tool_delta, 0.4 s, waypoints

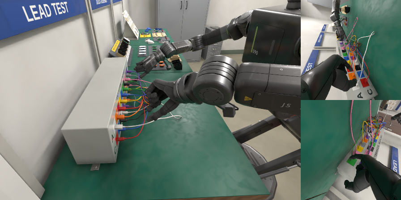R -96 367 832, -91 35 23, -17 18 -97, 39, tips 15 21 124, 35 111 121, 6 40 64, -10 37 59, -22 37 55. L -5 291 359, -67 74 -2, 3 0 -100, 14, tips 15 -26 124, 15 -68 125, 6 -44 74, -10 -40 66, -21 -39 60. Base. Camera 431, -1 56 83, 100 2 0

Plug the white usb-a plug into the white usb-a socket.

R494498507504499502499t500501500i494500500m500500500r500500500l501500500 L500500501500500500501t500500500i500499500m500500499r500500500l500500500 B500500500
